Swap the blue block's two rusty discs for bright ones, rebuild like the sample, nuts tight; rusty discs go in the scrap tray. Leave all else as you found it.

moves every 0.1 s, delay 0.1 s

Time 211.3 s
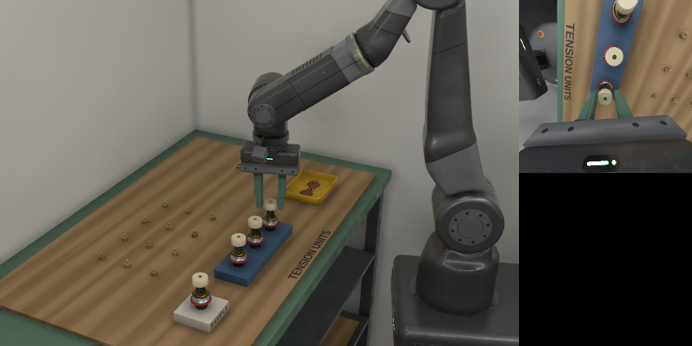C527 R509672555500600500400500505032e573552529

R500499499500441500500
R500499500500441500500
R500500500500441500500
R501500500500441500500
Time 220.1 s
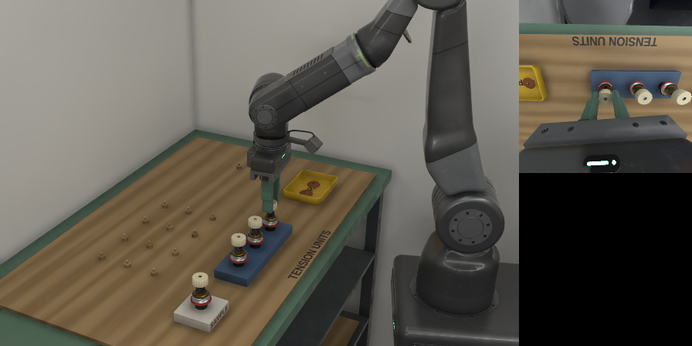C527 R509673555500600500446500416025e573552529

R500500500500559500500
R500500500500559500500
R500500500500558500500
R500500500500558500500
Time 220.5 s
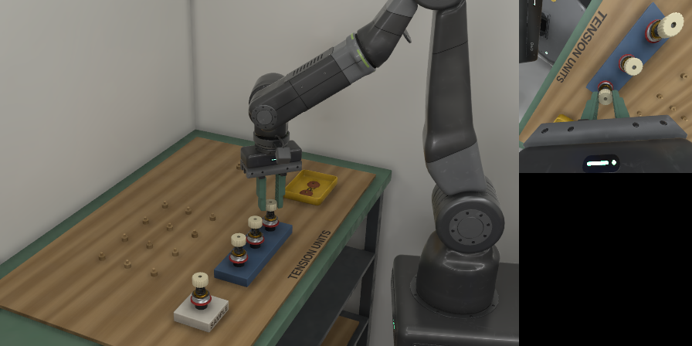C527 R509673555500600500402500479025e573552529

R500500500500559500500
R501500500500559500500
R501500500500559500500
R501500500500558500500
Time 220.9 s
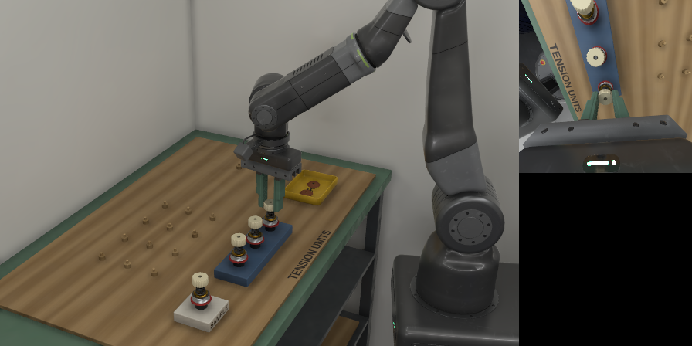C527 R509673555500600500429500571025e573552529

R501500500500551500500
R501500500500541500500
R501500500500523500500
R501500500500508500500
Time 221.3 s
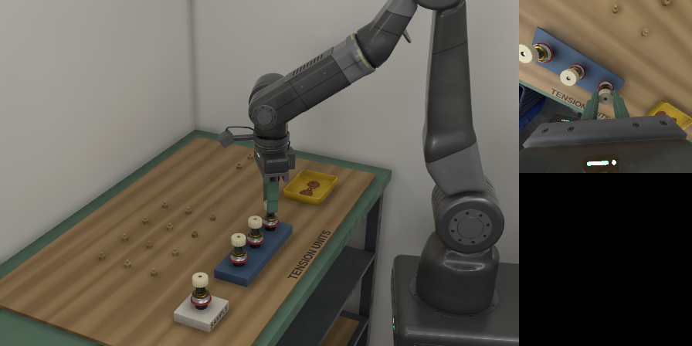C527 R509673555500600500487500599025e573552529

hold
hold
R501500500500488500510
R501500500500475500507
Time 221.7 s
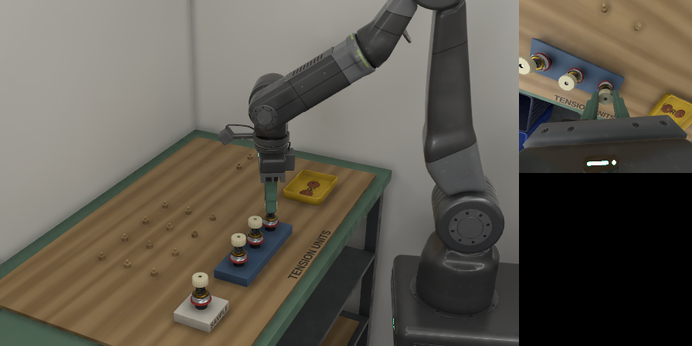C527 R509673555500600500494500600025e573552529

R501500500500460500500
R501500500500448500500
R501500500500443500500
R500500500500441500500
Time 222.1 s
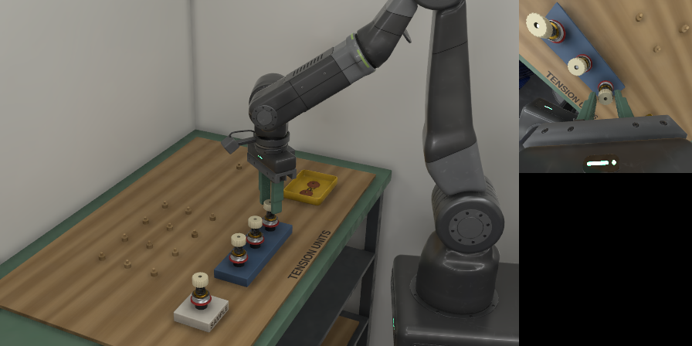C527 R510673555500600500433500574032e573552529

R500500500500441500500
R500499500500441500500
R500499500500441500500
R500500500500441500500
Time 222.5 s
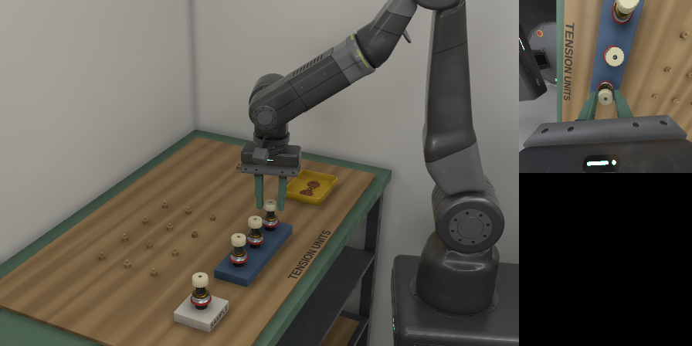C527 R509673555500600500400500504032e573552529

R501500500500441500500
R501499500500441500500
R501499500500441500500
R500500499500442500500
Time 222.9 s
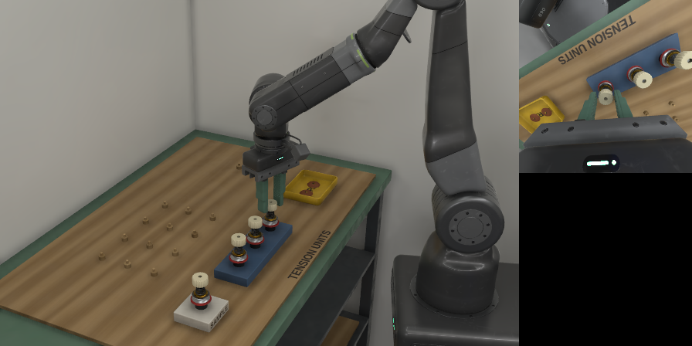C527 R510673555500600500434500425032e573552529

R500500499500442500500
R500500500500441500500
R501500500500441500500
R501500500500441500500
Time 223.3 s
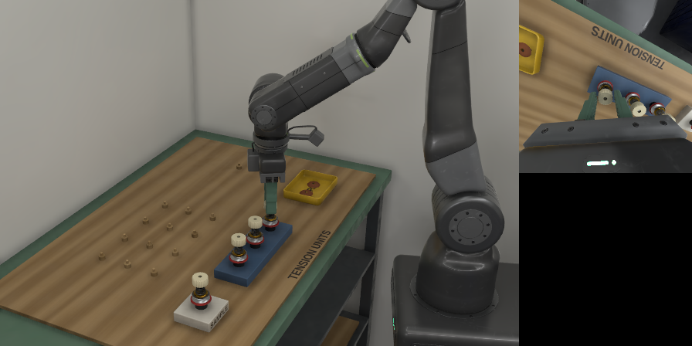C527 R509673555500600500528500404032e573552529

R501499500500441500500
R500499500500441500500
R500500500500441500500
R501500500500441500500
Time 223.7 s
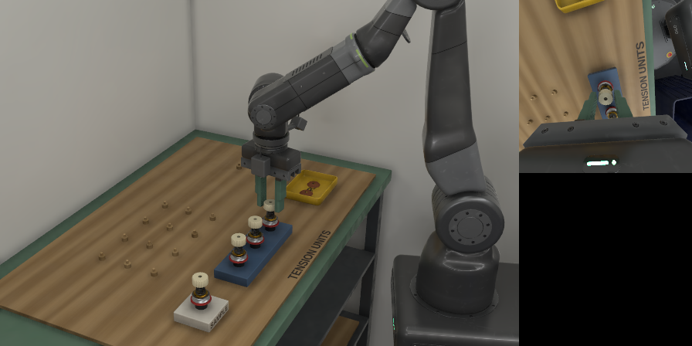C527 R509673555500600500593500462032e573552529

R501499500500441501500
R501499500500443501500
R501500500500450500500
R500500500500461500481
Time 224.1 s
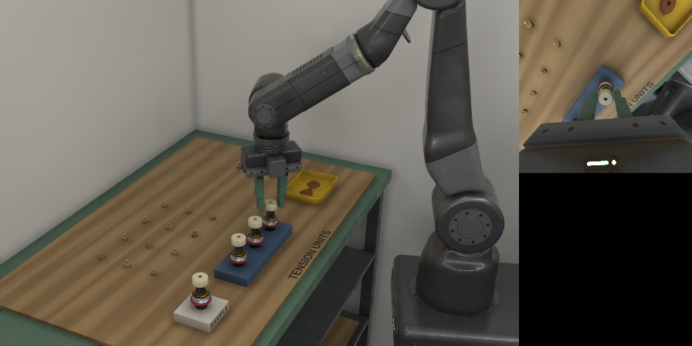C527 R509673555500600500593500538032e573552529

R500500499500487500500
R501500499500515500500
R501500500500538500500
R500499500500553500500
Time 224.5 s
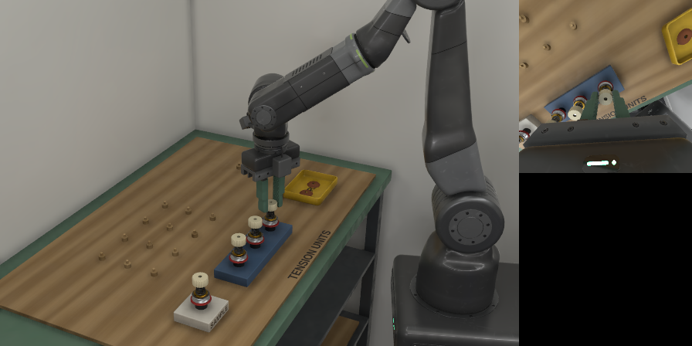C527 R509673555500600500582500557026e573552529

R500499500500558500500
R500499500500559500500
R500499500500559500500
R500499500500559500500
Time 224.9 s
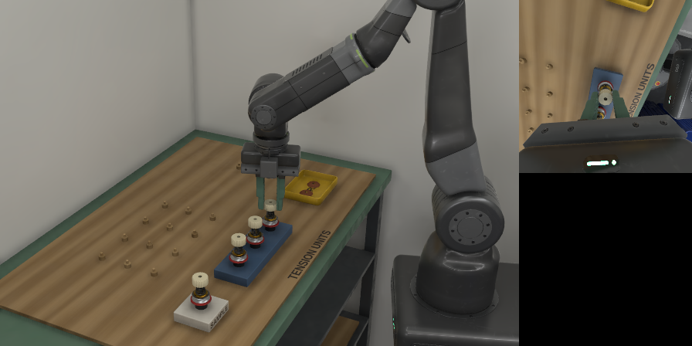C527 R509673555500600500597500476025e573552529

R500499500500559500500
R500499500500559500500
R501499500500559500500
R501499500500559499500
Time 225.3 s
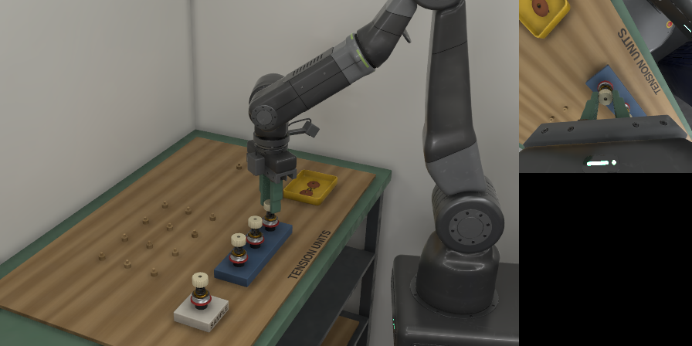C527 R509673555500600500542500409025e573552529

R501499500500559499500
R500499500500559500500
R500499500500559500500
R500499500500559500500
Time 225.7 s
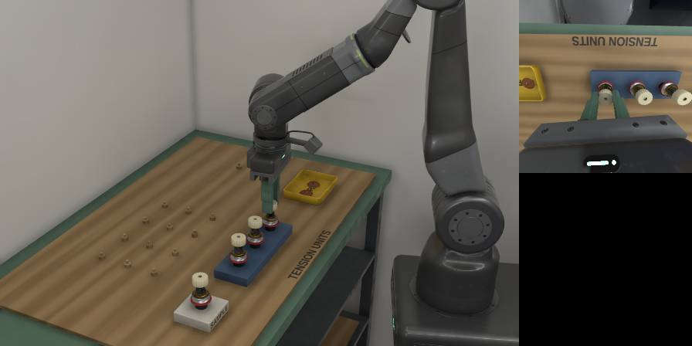C527 R509673555500600500456500410025e573552529

R500499500500559500500
R500499500500559500500
R500499500500559500500
R501499500500559500500
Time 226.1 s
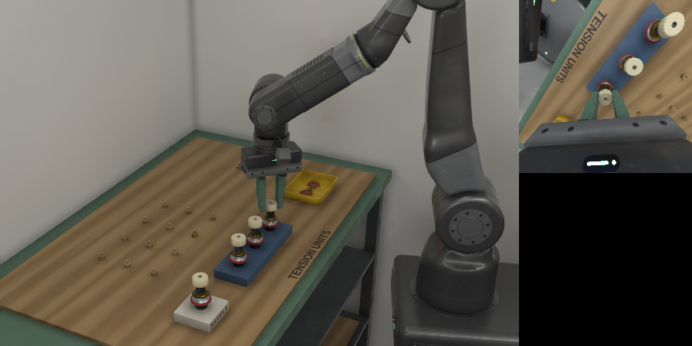C527 R509673555500600500401500490025e573552529

R501499500500558500500
R501499500500558499500
R500499500500559499500
R500499500500558500500
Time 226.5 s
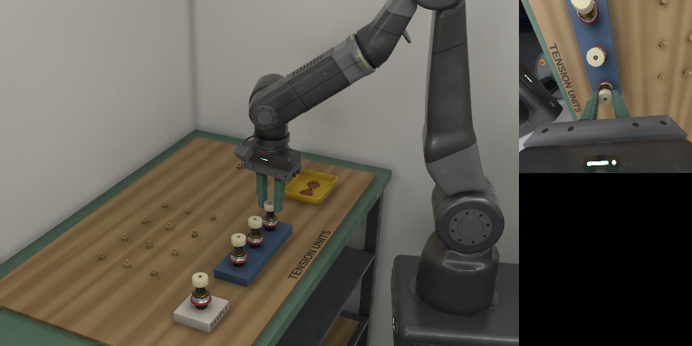C527 R509673555500600500422500562025e573552529

R500499500500551500500
R500499500500541500500
R500499500500523500500
R500499500500508500500
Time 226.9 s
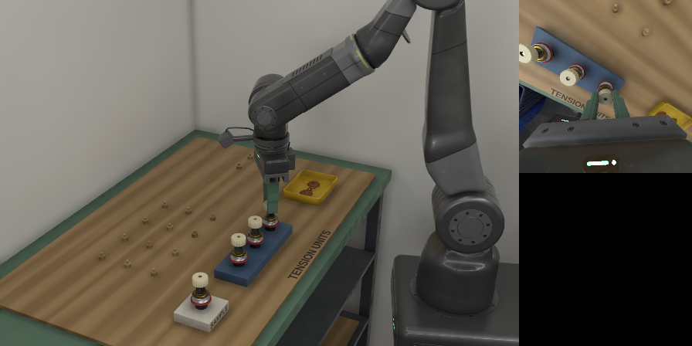C527 R509673555500600500487500599025e573552529

hold
hold
R500499500500489500510
R500499500500475500507
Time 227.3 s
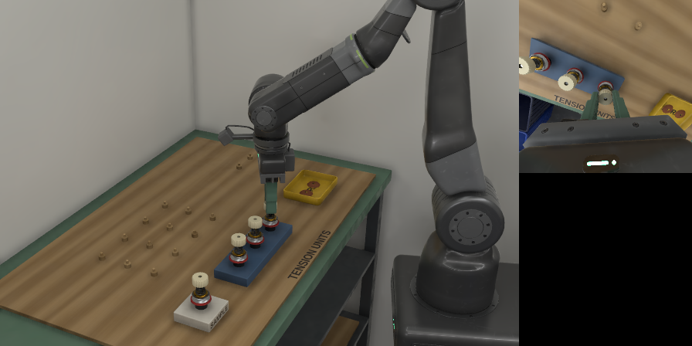C527 R509673555500600500494500600025e573552529

R500499500500460500500
R500499500500447500500
R501500500499441500500
R501500500499441500500
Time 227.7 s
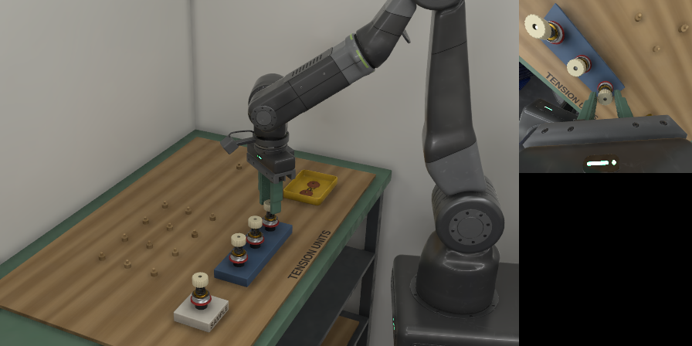C527 R509673555500600501441500581032e573552529

R501500500500442500500
R501500500500441500500
R501500499500441500500
R501499500500441500500
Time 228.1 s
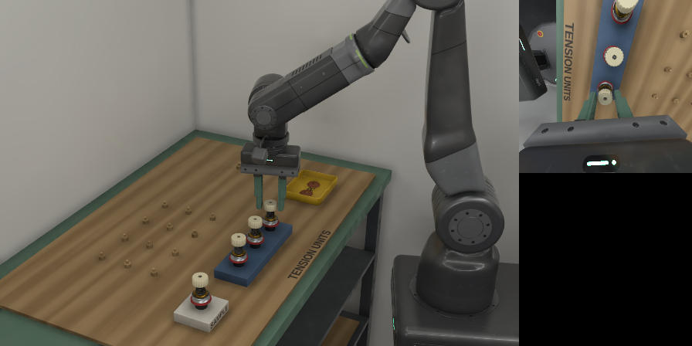C527 R509673555500600500400500493032e573552529

R501499500500441500500
R500500500500442500500
R500500500500442500500
R501500500500441500500
